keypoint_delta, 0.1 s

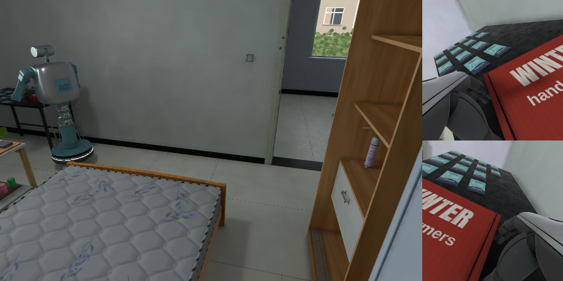R -2078 1003 3392, -20 94 -27, -81 -1 58, 79, tips 11 1 125, 18 95 125, 4 95 126. L -2210 1004 3182, 13 95 26, 88 0 -47, 80, tips 11 -1 124, 19 -96 126, 4 -95 125. Base. Camera 1118, 1 44 90, 100 -1 0

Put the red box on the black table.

R498504496504498496496499500t504498500i503500500m500500500 L503503503505500498498500503t504501501i503501500m500500500 B500500500
